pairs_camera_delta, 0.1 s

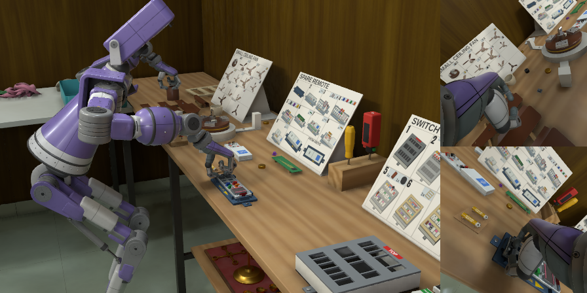R 7 102 1729, 7 97 24, 94 -14 31, 9, tips 18 28 107, 19 61 106, 7 44 67, -10 41 59. L -232 -260 2443, 3 94 33, -100 3 2, 7, tips 17 -31 106, 18 -63 108, 6 -43 74, -10 -41 66. Base. Camera 696, -3 -94 -34

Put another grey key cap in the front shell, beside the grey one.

R: position x=+2 y=-15 z=-4 rotation rx=-0.1 ry=-0.1 rz=+0.1 grip=+6 thumb thumb_x=-1 thumb_y=+0 thumb_z=+0 index index_x=-3 index_y=+12 index_z=+4 middle middle_x=+0 middle_y=-1 middle_z=+6 ring ring_x=+0 ring_y=-1 ring_z=+5 | L: position x=+1 y=+0 z=+0 grip=+1 thumb thumb_x=+0 thumb_y=+1 thumb_z=+1 index index_x=+0 index_y=+0 index_z=+0 middle middle_x=+0 middle_y=+0 middle_z=+0 ring ring_x=+0 ring_y=+0 ring_z=+0 | base forward=+0 left=+0 turn_left=+0.0
